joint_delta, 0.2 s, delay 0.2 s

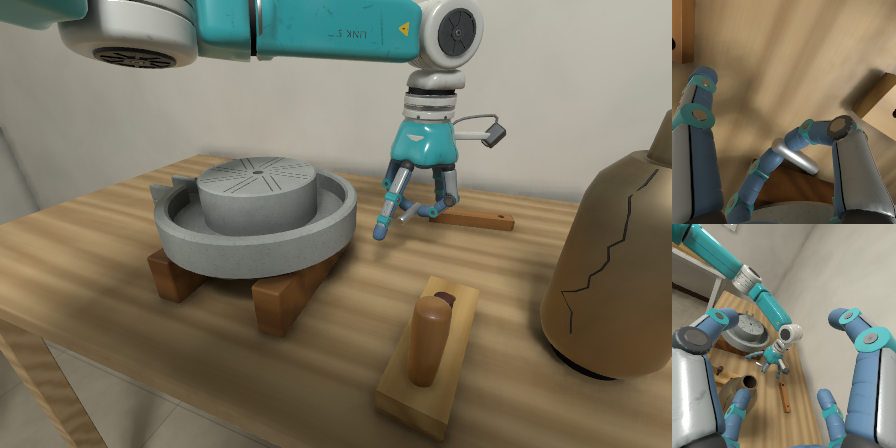R joints 43 41 9 109 113 -78 77, 432 -189 425, 12 98 -13, 97 -14 -22, 102, tips 0 -58 123, 58 0 123, 0 58 123, -58 0 123. L joints 74 27 -66 62 -103 87 -57, 562 133 66, -1 0 -100, -25 -97 0, 7, tips 0 10 110, 77 0 122, 0 -10 110, -85 0 117. Torso joints 441. Base. Head 28 28. Camera 158 43 262, 78 41 -47, 47 -88 0

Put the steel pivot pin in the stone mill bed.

R583532466535432509494475t500510500i482500500m500482500r518500500 L517528581516552552624493t500494495i499500500m500510493r505500503 E499500
